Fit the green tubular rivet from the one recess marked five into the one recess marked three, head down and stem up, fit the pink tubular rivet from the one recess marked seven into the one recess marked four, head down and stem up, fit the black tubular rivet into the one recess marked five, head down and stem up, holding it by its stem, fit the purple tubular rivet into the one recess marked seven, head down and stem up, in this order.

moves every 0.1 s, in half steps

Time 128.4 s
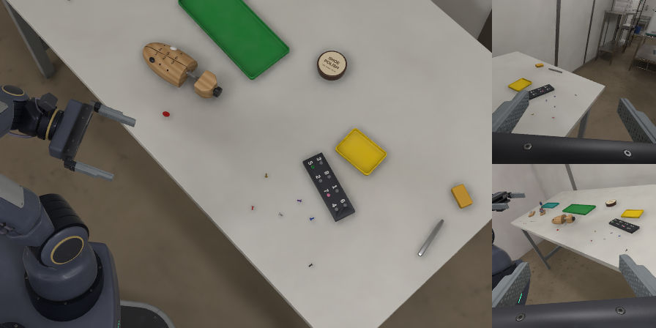C569 R495874286492528596597525500110e435813227 L436868397593521470470497405110e373798363

R497498500 L498500501
L506502501
L515508504501498502500
R500500500 L532518506502494506500
L549526509502490509500
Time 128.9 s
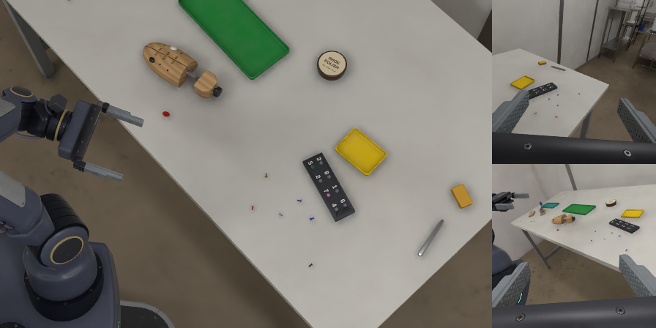C569 R495874286492528596597525500110e435813227 L441871398593524473473497404110e375798364

L567534513503488510500
L579542516504488512500
L586546519505486514500
L587548518505484514500
L586548519502484513500
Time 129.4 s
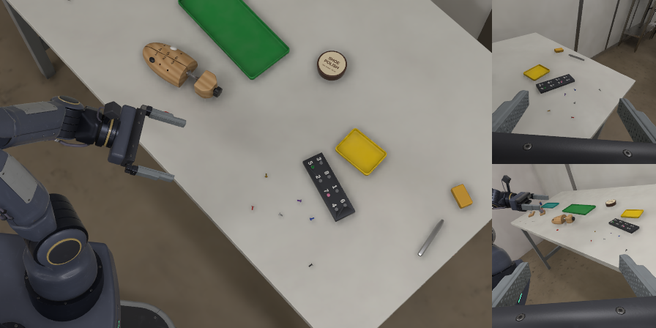C569 R495874286492528596597525500110e436813227 L464883403592536485485498401110e383796375

L585548517502484513500
L586548519503484515500
L586546519503484515500
L586546519502484513500
L586548519502484513500
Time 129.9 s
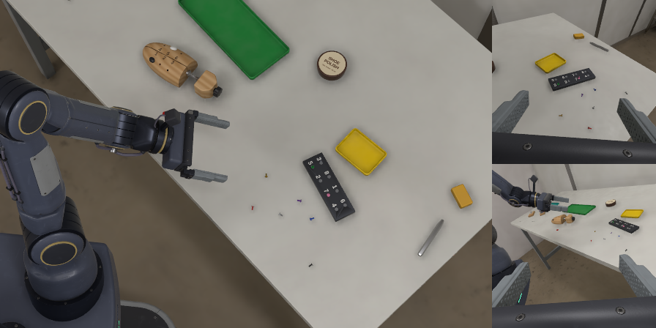C569 R496874286492528596597525500110e436813227 L487896407588548498499499400110e403798388

L586548519501484514500
L586548519501486514500
L583546518501486512500
L583548518499484513500
R497498500 L580546518499486513500
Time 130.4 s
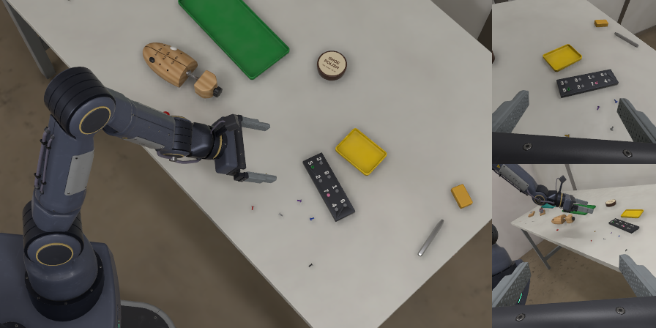C569 R495874286492529596597525500110e435813227 L510909412580559509512499401110e428804392

L579546516499486513500
L565542514500488510500
L550536511500492507500
L529522509501494504500
L510508503
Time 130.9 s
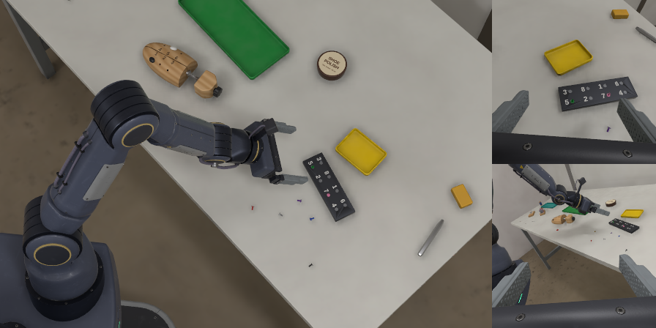C569 R495874286492529596597525500110e435813227 L523919415575565515520500402110e445811390

hold
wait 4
L498496501
hold
L497496500
hold
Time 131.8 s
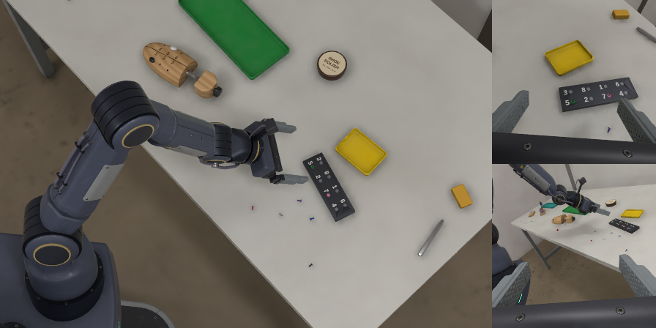C569 R495874286492528596597525500110e435813227 L523918415575565515520500402110e445811390

L497498500
L500500500500502500460
L504508502500504497460
L511518502502508496460
L518532501501512494460
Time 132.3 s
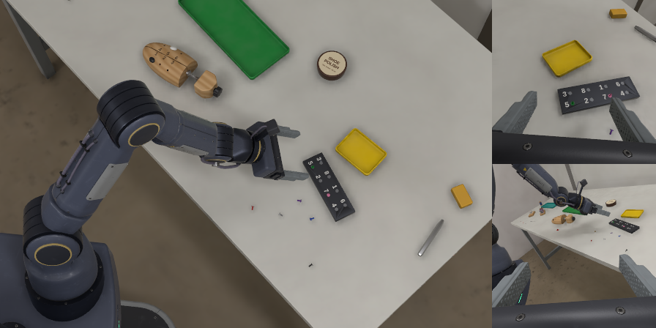C569 R495874286492528596597525500110e435813227 L525921415577563512515501401083e447813391

L524544502500516493460
L528552504500518493460
L530550503501518492460
L522542503500516493467
L514530502501512494500
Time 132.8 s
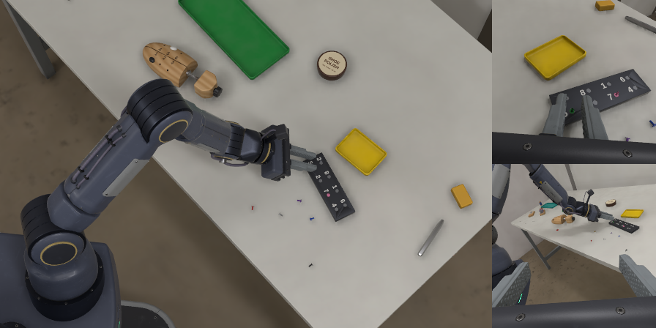C569 R496874286492529596597525500110e435813227 L533934416581558500500500400014e457827399

L506514501
hold
hold
hold
L498504501
L500510500
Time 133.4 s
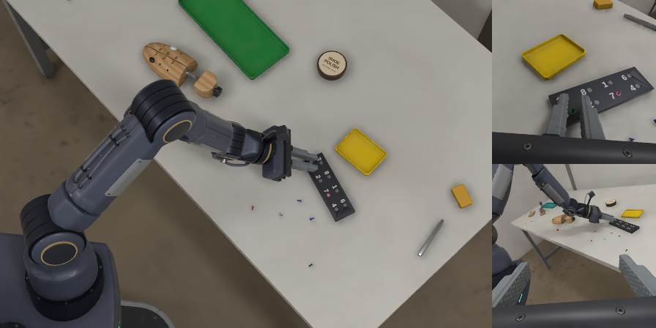C569 R495874286492528596597525500110e435813227 L533935416582557500499500400014e459829400

L500512500
L499508498
L497502500
L497500500
L497500500500500500496
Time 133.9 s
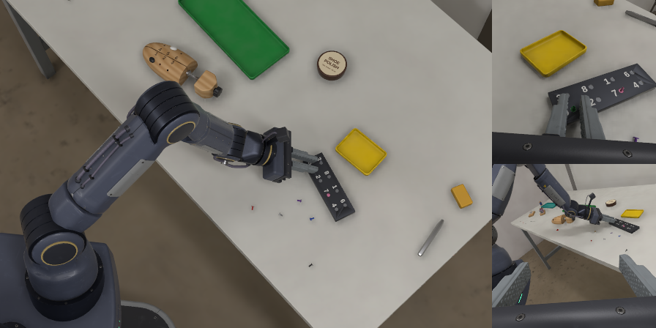C569 R495874286492528596597525500110e435813227 L533938416582557500499500400014e460831400

hold
hold
hold
L500498500500500500497
hold
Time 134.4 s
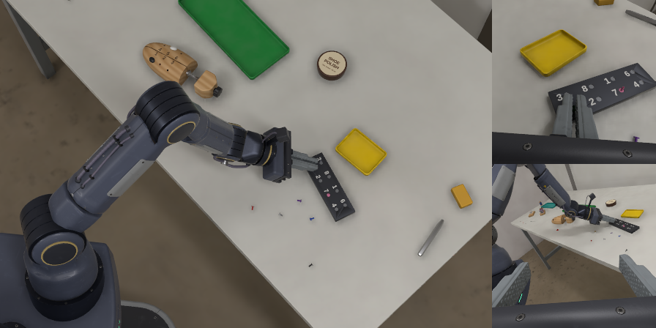C569 R495874286492528596597525500110e435813227 L533938416582558499499500400004e460831400

L497498500500500500497
hold
L497498500
hold
hold
L497494500500500500505
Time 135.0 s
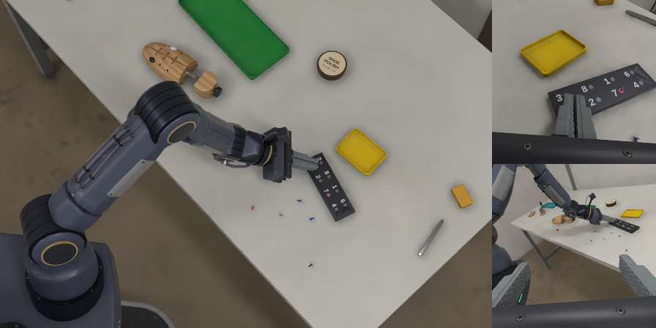C569 R495874286492528596597525500110e435813227 L533938416582557499499500400002e460831400

L497490500
L500488500500502503500
L504488499500504507500
L507488502499508513500
L510490500499512518500
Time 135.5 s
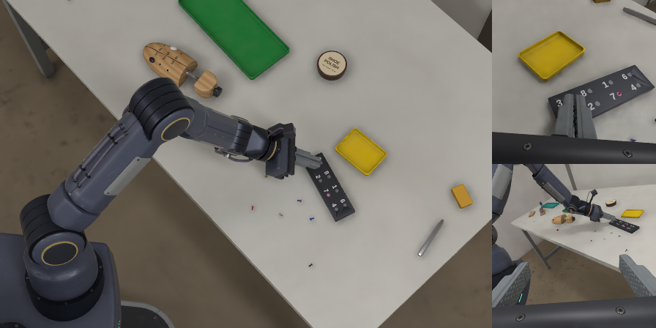C569 R495874286492528596597525500110e435813227 L534935417577563496495500400002e458829401

L511494505502514523500
L514494505505516526500e505496489
L512496506505516526500e523502471
L511500505503514525500
L507502502503510520500
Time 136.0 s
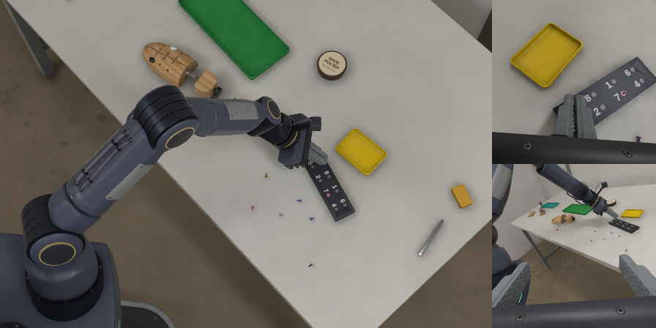C569 R495874286492528596597525500110e435813227 L538935418560579489481500402002e460828397

L504502499503508515500
L502500499
hold
L498498501500500500500
hold
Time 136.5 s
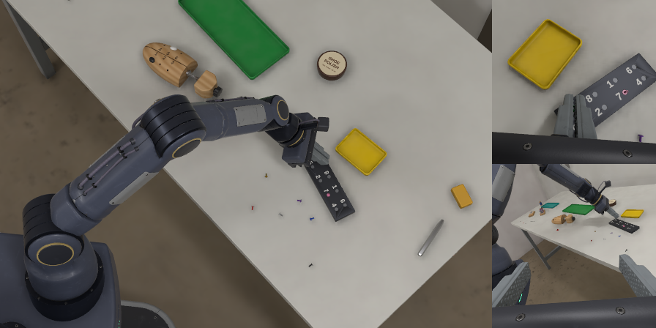C569 R495874286492528596597525500110e435813227 L539935418556582488479500402002e464830393

hold
L499506498
L498512497
L497510500
L497506500
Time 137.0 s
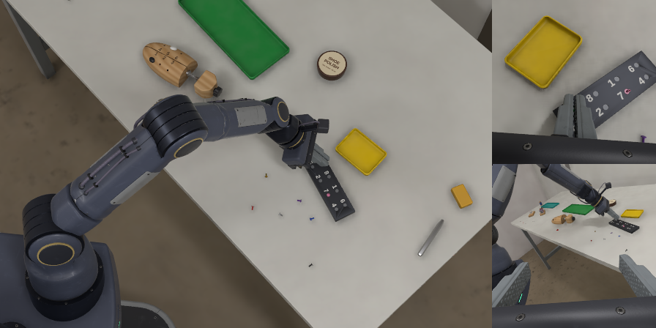C569 R495874286492528596597525500110e435813227 L539937418556582488479500402002e464831393

hold
L499502498
L499500498
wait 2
L499498498500500500512
hold
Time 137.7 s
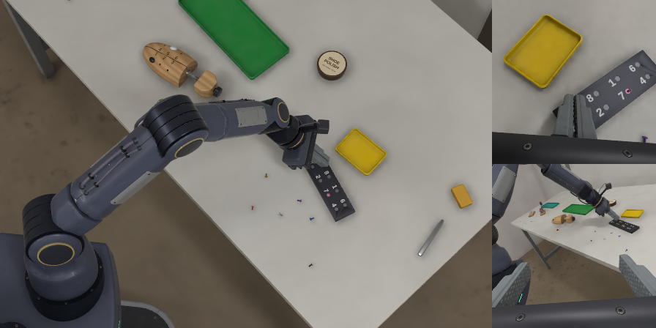C569 R495874286492528596597525500110e435813227 L539938418556582488479500402002e464831393

hold
L497498500
hold
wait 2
L499494498
L499490498
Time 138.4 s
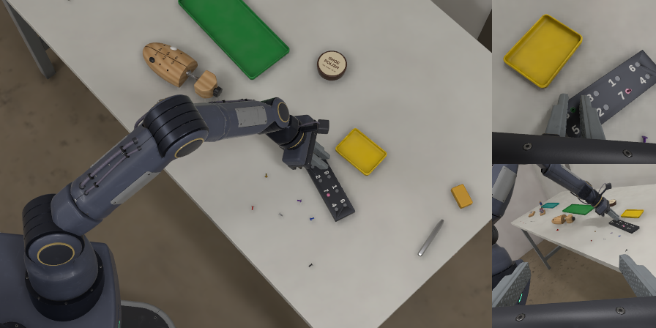C569 R495874286492528596597525500110e435813227 L539938418556582488479500402014e464831393

L498484494499502496500
L501482487498502494500
L502482476496504488500
L503484460496508481500
L503490453494510475500
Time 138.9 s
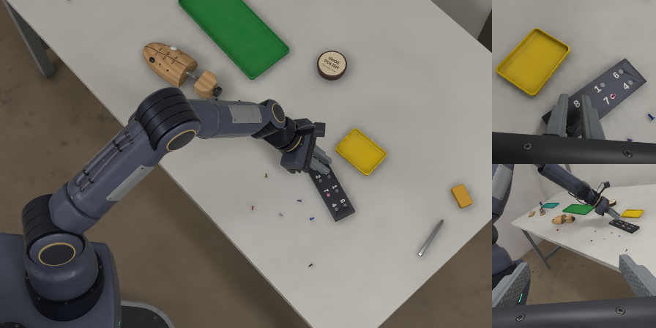C569 R495874286492528596597525500110e435813227 L540934413562577484475500403014e460828397

L505492446493510473500
L504498448491510474500
L504500452492510476500
L503506463496508481500
L500508473497506485500
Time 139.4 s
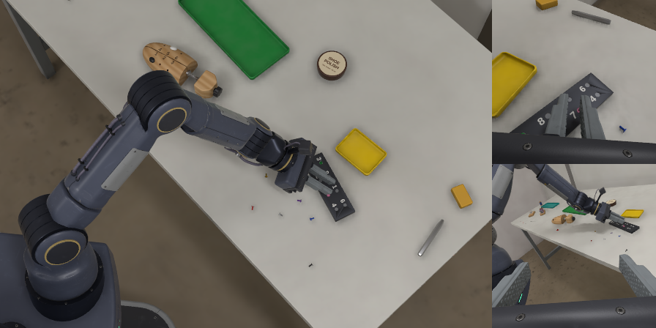C569 R495874286492528596597525500110e435813227 L541934401575560474467500406014e457832406

L499504486
L499500496
hold
hold
L499504498
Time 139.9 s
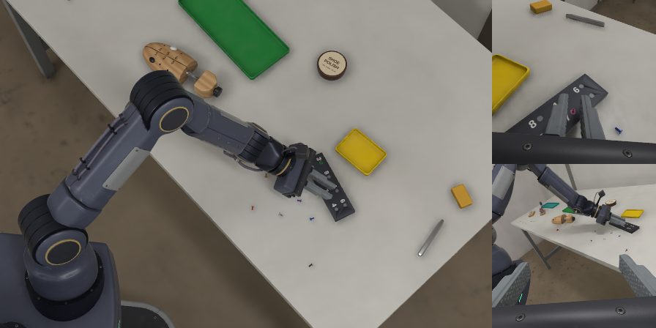C569 R495874286492528596597525500110e435813227 L542935399577558472466500406014e457834406

L499510498
L499510498
L499506498
L499502498
L497500500
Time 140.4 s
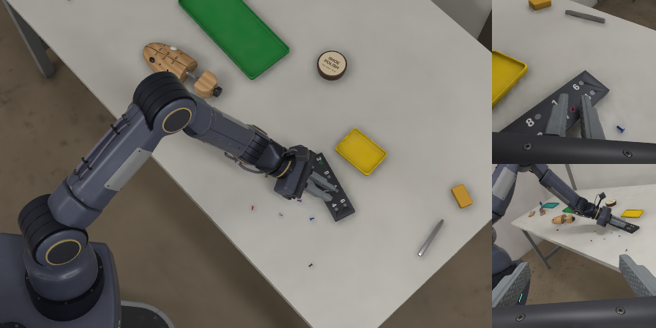C569 R495874286492528596597525500110e435813227 L542937398577558472466500406014e458835407

L497500500
hold
hold
L500498500500500500496
hold
L497498500
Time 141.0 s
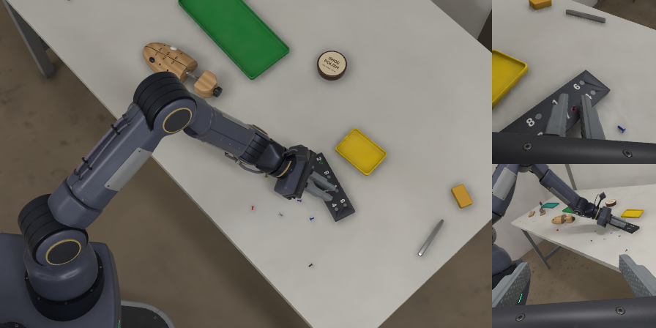C569 R495874286492528596597525500110e435813227 L542938399577558472466500406011e459836407

L497498500500500500497
hold
L499498498500500500497
hold
L497498500
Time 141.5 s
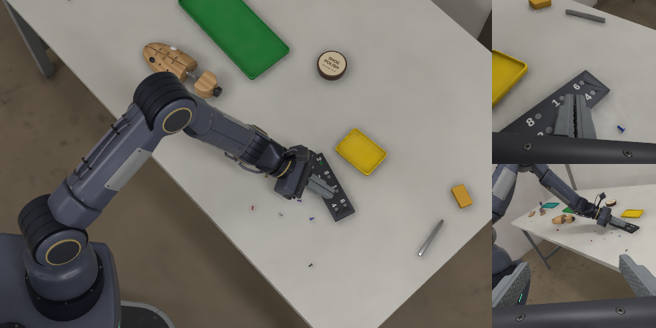C569 R495874286492528596597525500110e435813227 L542938399577558472466500406002e459836407

hold
hold
L499494498500500500505
L499490498
L500484497501500502500
L501480494502498506500
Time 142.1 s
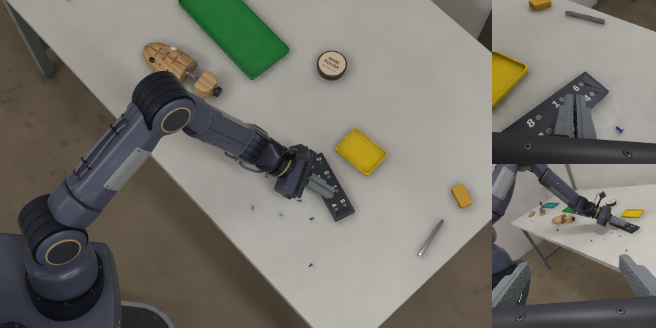C569 R495874286492528596597525500110e435813227 L542936398576558472466500406002e458834406

L505482486504494512500
L509486481506492518500
L511492477508490524500
L512496476509488528500
L512498476507488527500
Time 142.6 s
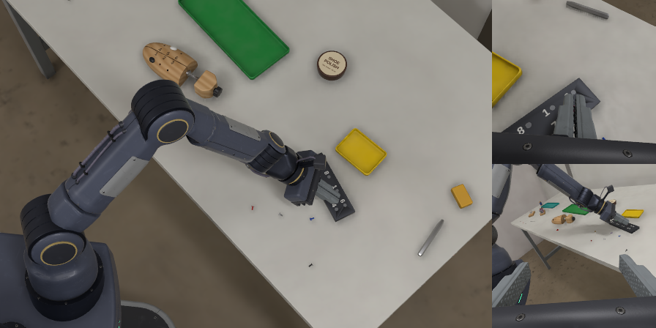C569 R495874286492529596597525500110e435813227 L544934394566572481473499404002e459828397

L512500479507490522500
L508506484506492518500
L505508489503492515500
L501506494
hold
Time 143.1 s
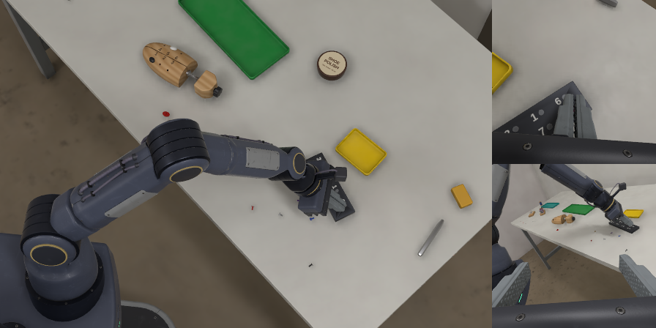C569 R495874286492528596597525500110e435813227 L547935390556582488480500402002e466827380

hold
hold
L497506500
L496512498
L497512500
